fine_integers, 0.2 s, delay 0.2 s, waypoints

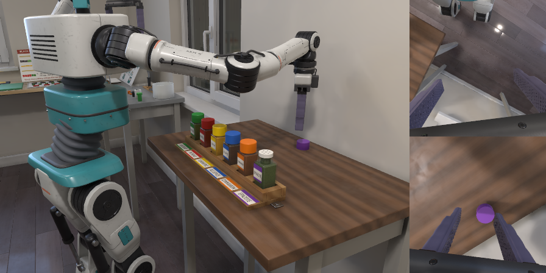R 500 -525 92, 0 0 -100, 91 42 0, 60. L 315 140 359, 0 0 -100, -30 95 0, 128. Base. Camera -468 -1007 412, 69 65 -33, 68 -73 -2
49951,-52511,9206,-16847,-26451,-36,5999,31479,13978,35852,-4768,31047,-4,12800,0,0,0

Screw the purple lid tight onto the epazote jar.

52384,-53063,7828,-11317,-29297,-6,5999,31451,13979,35861,-4770,31058,-5,12800,9,-1,0
